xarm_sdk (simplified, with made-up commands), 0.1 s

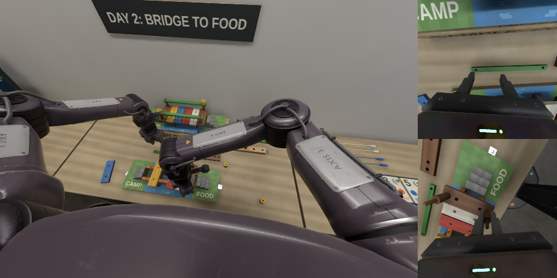R 278 128 126, 0 0 -100, -87 -49 0, 15. L 491 344 91, 1 0 -100, -16 -99 0, 58. Base. Head 8 56. Camera 127 13 748, 55 7 -83, 13 -99 0
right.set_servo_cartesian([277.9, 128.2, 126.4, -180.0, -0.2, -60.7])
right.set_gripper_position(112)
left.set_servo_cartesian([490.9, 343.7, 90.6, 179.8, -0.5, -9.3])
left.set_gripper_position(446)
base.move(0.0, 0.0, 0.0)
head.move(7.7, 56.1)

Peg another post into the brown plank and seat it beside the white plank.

right.set_servo_cartesian([278.1, 128.1, 121.6, -180.0, -0.2, -61.0])
right.set_gripper_position(0)
left.set_servo_cartesian([491.0, 343.6, 90.6, 179.8, -0.5, -9.3])
